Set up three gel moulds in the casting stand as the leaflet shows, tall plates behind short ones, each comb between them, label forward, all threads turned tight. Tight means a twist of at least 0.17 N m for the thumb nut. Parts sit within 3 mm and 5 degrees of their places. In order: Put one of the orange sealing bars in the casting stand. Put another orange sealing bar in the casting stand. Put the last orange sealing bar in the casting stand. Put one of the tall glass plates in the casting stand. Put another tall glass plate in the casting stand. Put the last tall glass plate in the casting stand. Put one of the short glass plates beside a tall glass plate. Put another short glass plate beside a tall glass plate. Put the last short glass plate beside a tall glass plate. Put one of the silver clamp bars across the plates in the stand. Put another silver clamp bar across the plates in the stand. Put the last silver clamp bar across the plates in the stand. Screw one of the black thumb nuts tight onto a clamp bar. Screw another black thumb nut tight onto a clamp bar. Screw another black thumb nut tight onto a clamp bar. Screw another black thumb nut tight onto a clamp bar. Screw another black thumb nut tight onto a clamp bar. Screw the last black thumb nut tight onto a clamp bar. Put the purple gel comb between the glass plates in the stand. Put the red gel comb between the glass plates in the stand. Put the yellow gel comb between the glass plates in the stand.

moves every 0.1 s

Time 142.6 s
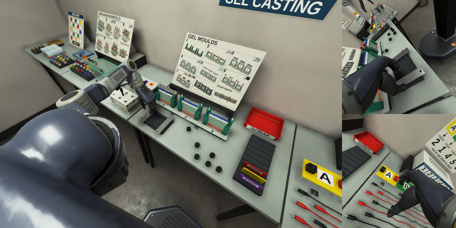C549 R638606261500600500560500580096t515488623i521606624m504606625r487607622l472604602e610595174 L469643380499600500419499559038t515480625i524427625m506427626r490460566l479461560e425584329 E537549

L499518499
L500516500t500495500i500503500m500505500
L500513499t500494500i500504500
L500509499i500504500m500506500
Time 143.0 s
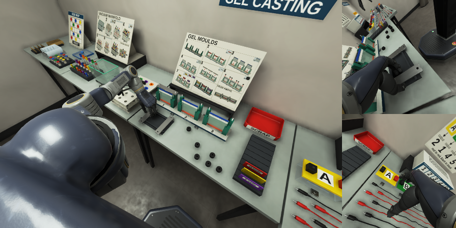C549 R638606261500600500560500580096t515488623i521606624m504606625r487607622l472604602e610595174 L469650380500600499419501559031t515476625i524429625m506431626r490460566l479461560e427588329 E537549

L500504499t500495500i500504500m500506500
Lt500500499i500504500m500503500e500497501
Li500504500m500500499
Lt500498499i500499500m500502499
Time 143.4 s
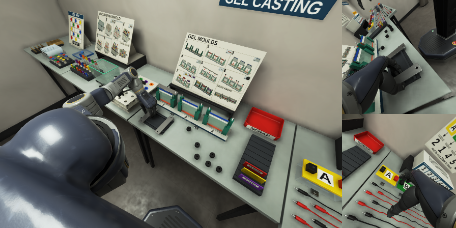C549 R637606261500600500560500580096t515488623i521606624m504606625r487607622l472604602e610595174 L469652380500600500419500559027t515476624i524434625m506433626r490460566l479461560e427588329 E537549

Lt501488498i500502499m500506498r500500499l500499499
Lt502480495i499506498m500510497r500500497l501500497
Lt502476493i498511497m499512495l501500497
Lr500500497l501499497
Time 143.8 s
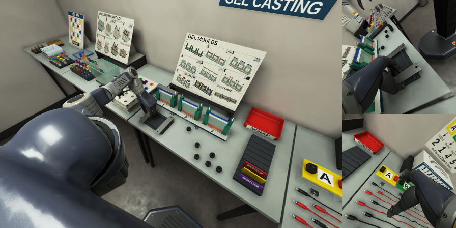C549 R638606261500600500560500580096t515488623i521606624m504606625r487607622l472604602e610595174 L469652380500600500419500559024t516472624i523433625m506434625r490460563l479461557e427588329 E537549

L500498499i499511497m499513495r500500497l501499497
L501492499500499500500r500500497
L504485499501497500500t501478493m500512496r500500497l500500498
L515479499501490500500
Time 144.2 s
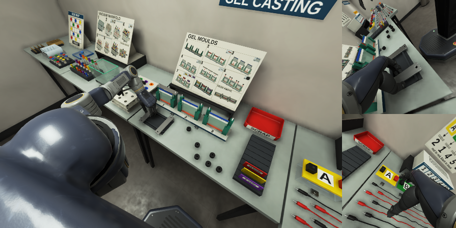C549 R637606261500600500560500580096t515488623i521606624m504606625r487607622l472604602e610595173 L470649380500600500418500557024t516473624i524434625m506435625r490460560l479460554e426587328 E537549

L526475499500482500500r500499497l500500498
L534471498500475500500e489496494
L540469499500470500500e488495492
L540469499500467500500m499512495r499499499l500499499e489494493
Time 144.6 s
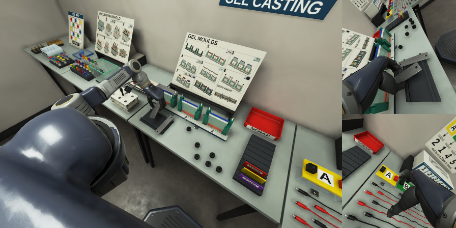C549 R637606261500600500560500580096t515488623i521606624m504606625r487607622l472604602e610595174 L485637381500600500403500525024t515473624i524434625m506434626r490459557l479460552e421585325 E537549

L538470499500466500500e491491496
L537471499500466500500e495486501
L537472500500466500500r500499499l500499499
L539474501500466500500
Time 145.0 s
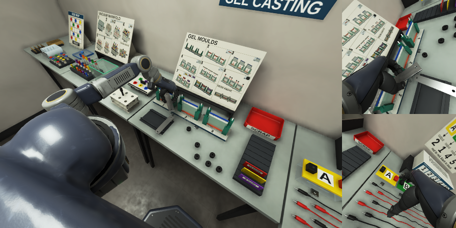C549 R638606261500600500560500580096t515488623i521606624m504606625r487607622l472604602e610595174 L501624381499600500403499474024t515473624i524434625m506435625r490458557l478459551e419579326 E537549

L541478502500467500500
L546486504500467500500
L548496506501468499500e536478527
L541504506501474499500e537486523
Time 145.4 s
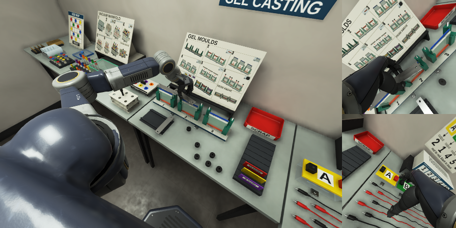C549 R638606261500600500560500580096t515488623i521606624m504606625r487607622l472604602e610595174 L521618383499600499427499432024t515473624i524434625m506435625r490457556l478458551e430568336 E537549

L529508505500482499500
L514506502500491499500
L503502500
L498500499500499500500
